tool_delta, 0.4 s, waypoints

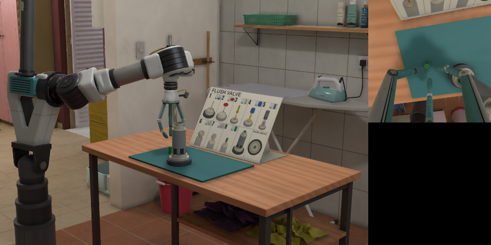R -59 574 2307, 0 100 -1, 7 -1 -100, 31, tips 0 -22 200, 19 11 200, -19 11 200. Base. Camera 671, 0 22 98, 100 0 0

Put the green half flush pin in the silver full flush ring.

R498490536501500500501t500500500i500500500m500500500 B500500500
